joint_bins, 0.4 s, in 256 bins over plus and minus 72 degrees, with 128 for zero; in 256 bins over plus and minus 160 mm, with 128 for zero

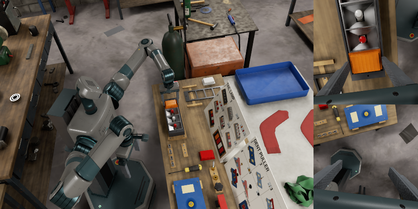R joints 148 48 -101 100 -45 115 -122, 417 -298 446, 0 0 -100, 0 -100 0, 128. L joints 123 78 -117 135 99 -89 -12, 400 392 79, 0 0 -100, -92 -38 0, 88. Torso joints 628. Base. Camera 805 -856 1541, -25 62 -75, 96 26 -11

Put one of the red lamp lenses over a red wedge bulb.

128 128 128 128 128 128 128 255 134 145 136 117 131 108 104 175 128 128 128 128
